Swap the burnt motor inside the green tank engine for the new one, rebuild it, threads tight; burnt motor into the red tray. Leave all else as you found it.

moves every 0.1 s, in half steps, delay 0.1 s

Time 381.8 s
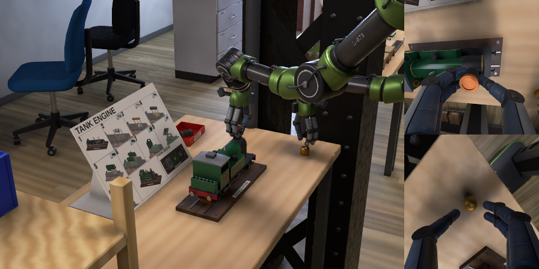C525 R586714697505599488539486409041t500470646i512529647m488529647e659642636 L526690660490599489567515573017t500518645i512483646m488484646e573619585

L502498494500636498500
L502498494500636498500
L502498494500638498500
L502498494498638500500
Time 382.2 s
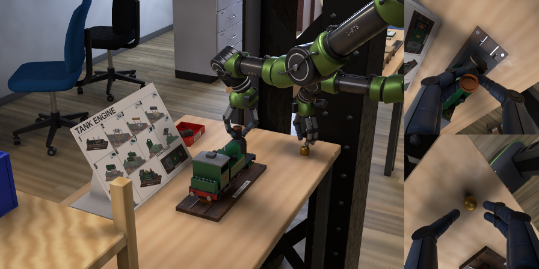C525 R586714697505599488539486409041t500470646i512529647m488529647e659642636 L526690659485599500599515500017t500518644i512484646m488484646e568611592

L500498494498638500500
L500498494498636500500
L500496494500636500500
L500498494500638500500
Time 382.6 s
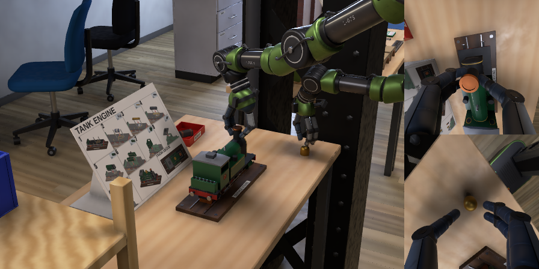C525 R586714697505599488539486409041t500470646i512529647m488529647e659642636 L526690659491599511567514427017t500518644i512484646m488484646e566602599

L500498496500638502500
L500498496500638502500
L500498498500638502500
L500498498500638502500
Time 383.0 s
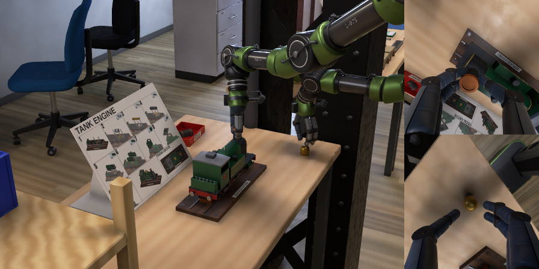C525 R586714697505599487539486409041t500470646i512529647m488529647e659642636 L526690659502599514491514401017t500518644i512484646m488484646e571607598

L500498498500638504500
L500498500502638504500
L500498500502638502500
L502498500502638502500
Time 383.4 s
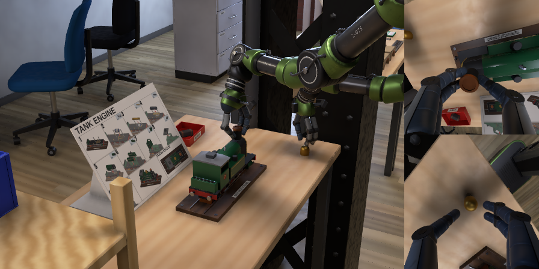C525 R586714697505599487539486409041t500470646i512529647m488529647e659642636 L525690659512599508422514440017t500518644i512484646m488484646e577616592

L502498500502638502500
L504498500504638502500
L504498500504638500500
L504498500504630500500
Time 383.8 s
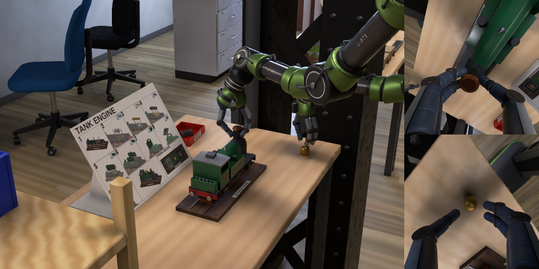C525 R586714697505599487539486409041t500470646i512529647m488529647e659642636 L525690660515599496403515517017t500518645i512484646m488484646e580623585

L502498500504592502500
L502498498504548502500
hold
hold
